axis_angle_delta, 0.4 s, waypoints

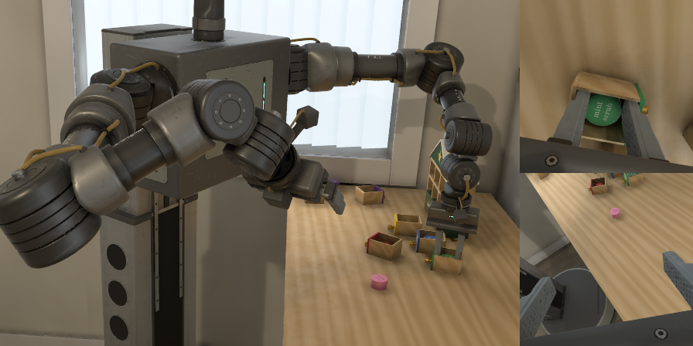R 391 -176 329, -10 78 -62, 99 12 -1, 110. L 463 385 40, 0 0 -100, -97 -23 0, 34. Base. Camera 871 -1004 693, -53 78 -32, 82 57 4

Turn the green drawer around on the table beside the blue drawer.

right position: 0.0 0.0 0.0
left position: 0.1 -0.1 1.5; rotation: 0.07 0.05 1.00 0.5
base: 0.0 0.0 0.0
